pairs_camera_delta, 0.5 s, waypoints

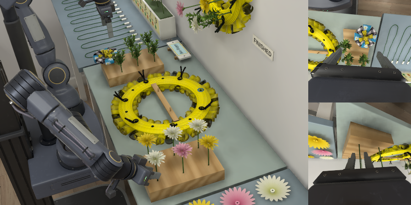R -3 224 1417, 58 21 79, -69 -38 61, 26. L -202 -321 1929, 10 79 61, -31 -55 77, 110. Base. Camera 1136, -10 -79 -61

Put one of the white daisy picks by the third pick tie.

R: position x=+8 y=+3 z=+10 rotation rx=-0.1 ry=+0.2 rz=+0.1 grip=-26 | L: position x=+0 y=+0 z=+0 rotation rx=+0.0 ry=+0.0 rz=+0.1 | base forward=+0 left=+0 turn_left=+0.0
